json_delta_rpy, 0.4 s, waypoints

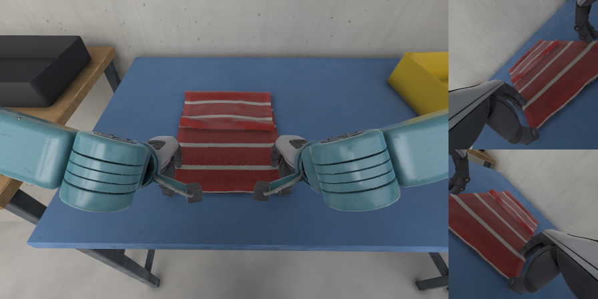R 449 -115 42, 5 0 -100, 100 -1 5, 51, tips 15 14 125, 21 80 125, 4 80 125. L 448 106 40, 4 1 -100, -100 0 -4, 51, tips 15 -13 124, 21 -80 125, 4 -80 125. Base. Head 0 50. Camera 214 0 407, 64 0 -77, 0 -100 0

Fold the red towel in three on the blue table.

{"right": {"position": {"x": -2.7, "y": 1.9, "z": -9.4}, "rotation": {"roll": -0.5, "pitch": 0.5, "yaw": 0.0}, "grip": 0.50, "thumb": {"thumb_x": 0.0, "thumb_y": 3.0, "thumb_z": 0.0}, "index": {"index_x": 0.0, "index_y": -3.0, "index_z": 0.0}, "middle": {"middle_x": 0.0, "middle_y": -3.0, "middle_z": 0.0}}, "left": {"position": {"x": -3.2, "y": 0.1, "z": -8.8}, "rotation": {"roll": -0.1, "pitch": 0.0, "yaw": 0.0}, "grip": 0.50, "thumb": {"thumb_x": 0.0, "thumb_y": -4.0, "thumb_z": 0.0}, "index": {"index_x": 0.0, "index_y": 2.0, "index_z": 0.0}, "middle": {"middle_x": 0.0, "middle_y": 3.0, "middle_z": 0.0}}, "base": {"forward": -0.1, "left": -0.2, "turn_left": 0.0}}
